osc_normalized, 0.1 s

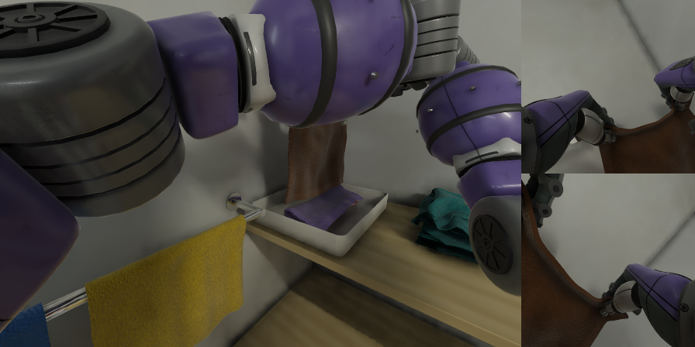R 765 -209 1432, 78 17 -60, 49 42 77, 0, tips 15 39 127, 25 50 126, 9 52 128, -10 43 56. L 631 -92 1433, 79 18 -59, -49 -42 -77, 0, tips 14 -39 126, 24 -52 126, 4 -50 126, -10 -43 56. Base. Head 0 15. Camera 166 0 1397, 97 0 -26, 0 -100 0

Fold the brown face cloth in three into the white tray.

[0.017, 0.022, 0.006, 0.011, -0.015, -0.002, 1.00, 0.000, 0.000, 0.000, 0.000, 0.000, 0.000, 0.000, 0.000, 0.000, 0.000, 0.000, 0.000, 0.018, 0.021, 0.004, 0.012, -0.008, 0.000, 1.00, 0.000, 0.000, 0.000, 0.000, 0.000, 0.000, 0.000, 0.000, 0.000, 0.000, 0.000, 0.000, 0.000, 0.000, 0.000, 0.000, 0.000]
